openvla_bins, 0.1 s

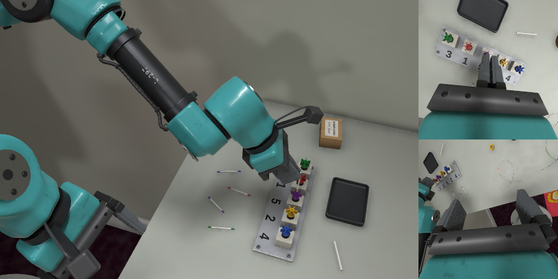R -130 151 582, 52 59 61, -53 79 -31, 94. L 152 65 864, 57 63 52, -9 68 -73, 2. Camera 735, 0 -74 -68

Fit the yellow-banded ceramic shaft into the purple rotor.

128 128 128 128 128 128 255 128 129 129 128 128 128 6
